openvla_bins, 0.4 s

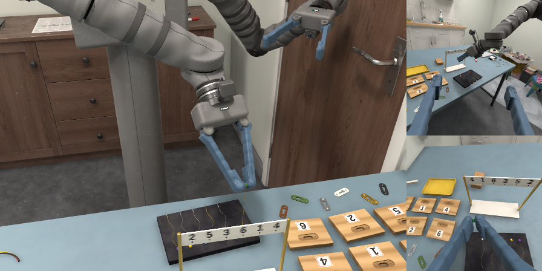R 73 88 684, 30 94 -18, -90 22 -37, 4. L 220 -219 920, -55 65 -53, -83 -31 47, 124. Camera 1379, -1 -84 -54

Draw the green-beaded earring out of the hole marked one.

131 135 135 159 99 129 3 128 128 128 128 128 128 255
